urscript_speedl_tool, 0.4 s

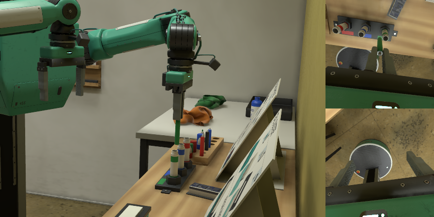R -250 197 1195, 0 100 0, -59 0 -81, 110. L 51 252 1249, 0 100 1, -29 1 -96, 12. Base. Camera 453, 1 19 98, 100 -4 0

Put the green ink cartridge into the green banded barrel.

speedl(in_tool([0.000, 0.000, 0.000, 0.00, 0.00, 0.00]), a=5) # right
rq_move(0) # right
speedl(in_tool([-0.002, 0.041, 0.012, 0.00, 0.00, 0.00]), a=5) # left
rq_move(237) # left
set_base([0.000, 0.000, 0.000])
